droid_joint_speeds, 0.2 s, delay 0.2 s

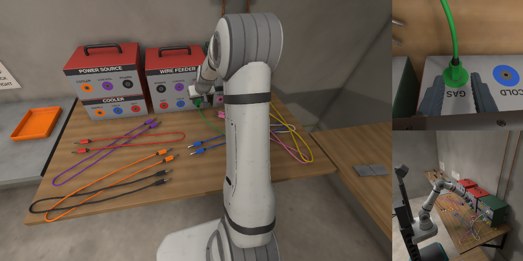R joints 7 27 104 12 20 -18, 684 -59 88, 49 1 -87, -2 100 0, 34. Torso joints 442. Base. Head -15 47. Camera 1 130 624, 66 -17 -73, -25 -97 0

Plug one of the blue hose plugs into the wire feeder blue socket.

[0.18, -0.13, 0.04, 0.32, 0.59, -1.32, 0.48, 0.000, 0.000, 0.000, 0.00, 0.00, 0.00]
